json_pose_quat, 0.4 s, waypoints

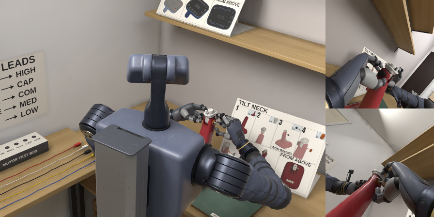R 585 52 246, 20 98 0, -14 3 99, 27, tips 16 18 106, 17 76 108, 7 43 74, -10 40 66, -21 39 60. L 594 112 246, -20 -98 0, -92 19 -33, 32, tips 15 -23 124, 24 -70 125, 6 -70 125, -10 -40 66, -21 -39 59. Base. Camera -828 -550 1110, 75 46 -47, 54 -84 5
{"right": {"position": [0.585, 0.052, 0.246], "rotation": [0.122, 0.021, 0.706, 0.698], "gripper": 0.027, "thumb": [0.016, 0.018, 0.106], "index": [0.017, 0.076, 0.108], "middle": [0.007, 0.043, 0.074], "ring": [-0.010, 0.040, 0.066], "little": [-0.021, 0.039, 0.060]}, "left": {"position": [0.594, 0.112, 0.246], "rotation": [0.466, 0.348, -0.616, 0.532], "gripper": 0.032, "thumb": [0.015, -0.023, 0.124], "index": [0.024, -0.070, 0.125], "middle": [0.006, -0.070, 0.125], "ring": [-0.010, -0.040, 0.066], "little": [-0.021, -0.039, 0.059]}, "base": [0.000, 0.000, 0.000]}

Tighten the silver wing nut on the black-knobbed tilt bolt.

{"right": {"position": [0.583, 0.053, 0.248], "rotation": [0.392, -0.270, 0.655, 0.587], "gripper": 0.026, "thumb": [0.016, 0.018, 0.107]}, "left": {"position": [0.594, 0.113, 0.247], "rotation": [0.637, 0.560, -0.428, 0.311], "index": [0.024, -0.069, 0.125]}, "base": [0.000, 0.000, 0.001]}
